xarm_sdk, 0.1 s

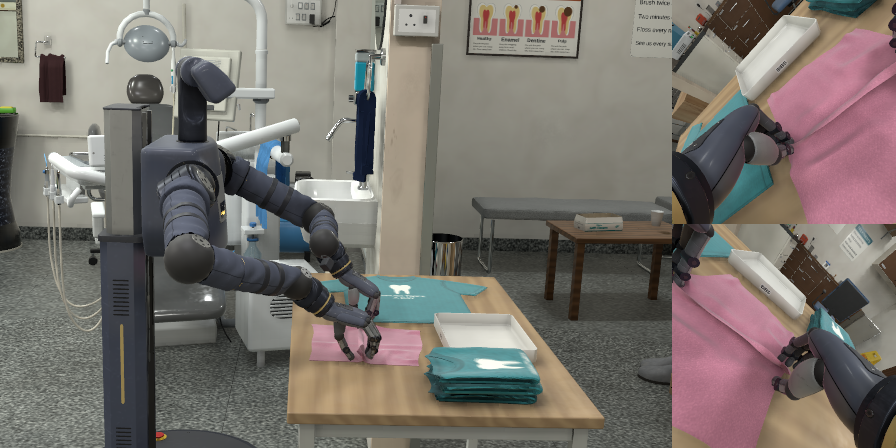R 466 -295 20, 23 2 -97, 97 11 23, 24, tips 15 28 124, 21 67 125, 4 67 125, -12 67 122, -28 70 109. L 483 -80 16, 0 0 -100, -99 11 0, 0, tips 16 -41 125, 22 -52 126, 3 -46 124, -13 -47 122, -27 -49 109. Base. Camera 378 -2135 705, 1 98 -21, 100 -1 3
right.set_servo_cartesian([466.2, -295.4, 20.1, 166.9, 0.2, 96.7])
right.set_gripper_position(212)
right.move_thumb(15.0, 27.7, 124.4)
right.move_index(21.2, 66.6, 125.2)
right.move_middle(3.7, 66.8, 125.1)
right.move_ring(-12.2, 67.4, 121.9)
right.move_little(-27.6, 69.7, 108.8)
left.set_servo_cartesian([482.7, -80.3, 15.6, -179.8, -0.2, -96.2])
left.set_gripper_position(0)
left.move_thumb(15.8, -40.7, 125.0)
left.move_index(22.1, -51.7, 126.1)
left.move_middle(2.8, -45.6, 123.8)
left.move_ring(-12.6, -46.5, 122.0)
left.move_little(-27.2, -49.1, 109.1)
base.move(0.0, 0.0, 0.0)

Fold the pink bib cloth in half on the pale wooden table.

right.set_servo_cartesian([469.0, -295.5, 17.4, 166.9, 0.2, 96.6])
right.set_gripper_position(140)
right.move_thumb(15.0, 32.3, 124.4)
right.move_index(21.2, 63.2, 125.2)
right.move_middle(3.7, 62.3, 125.1)
right.move_ring(-12.2, 61.9, 121.9)
right.move_little(-27.6, 65.2, 108.9)
left.set_servo_cartesian([483.1, -79.9, 12.8, -180.0, 0.0, -96.1])
left.move_thumb(19.9, -78.8, 104.3)
left.move_index(18.8, -29.1, 115.5)
left.move_middle(4.6, -38.6, 119.8)
left.move_little(-27.2, -49.0, 109.1)
